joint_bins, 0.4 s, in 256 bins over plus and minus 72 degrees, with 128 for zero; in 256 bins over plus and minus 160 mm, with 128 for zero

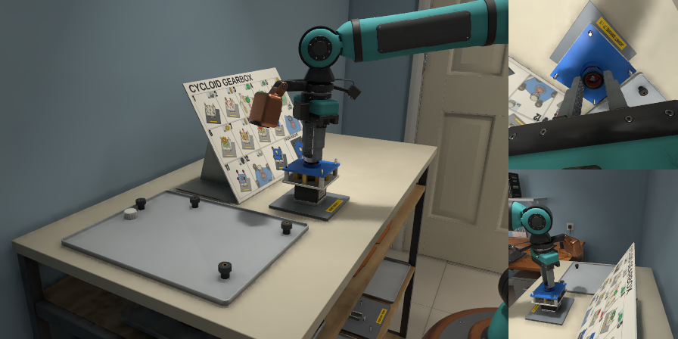R joints -34 -6 105 1 80 -31, 503 305 124, 1 3 -100, -91 41 0, 31. Base. Camera -6 1088 399, 62 -72 -32, -76 -65 0

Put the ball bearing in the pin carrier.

128 128 129 128 127 128 1 128 128 128
